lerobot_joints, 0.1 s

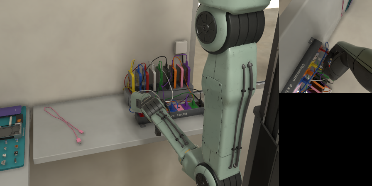R joints 64 -10 111 -30 -35 -55, 211 -519 933, -49 -82 -29, 87 -47 -15, 0, tips 22 50 129, 25 64 131, 8 54 75, -14 52 67. Torso joints 701. Camera 285 672 1612, -2 -88 -47, -100 2 -1
{"j1.pos": 64.1, "j2.pos": -9.8, "j3.pos": 111.0, "j4.pos": -30.2, "j5.pos": -34.7, "j6.pos": -55.0, "grip.pos": 0, "thumb_x.pos": 22.4, "thumb_y.pos": 50.0, "thumb_z.pos": 128.8, "index_x.pos": 25.0, "index_y.pos": 63.5, "index_z.pos": 130.9, "middle_x.pos": 8.2, "middle_y.pos": 54.4, "middle_z.pos": 75.5, "ring_x.pos": -13.5, "ring_y.pos": 51.6, "ring_z.pos": 67.0, "t1.pos": 700.9}

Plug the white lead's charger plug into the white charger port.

{"j1.pos": 63.8, "j2.pos": -10.2, "j3.pos": 111.0, "j4.pos": -30.6, "j5.pos": -34.6, "j6.pos": -54.5, "grip.pos": 0, "thumb_x.pos": 28.3, "thumb_y.pos": 78.8, "thumb_z.pos": 106.9, "index_x.pos": 32.0, "index_y.pos": 35.6, "index_z.pos": 108.0, "middle_x.pos": 8.1, "middle_y.pos": 54.3, "middle_z.pos": 74.8, "ring_x.pos": -13.6, "ring_y.pos": 52.4, "ring_z.pos": 67.0, "t1.pos": 700.9}
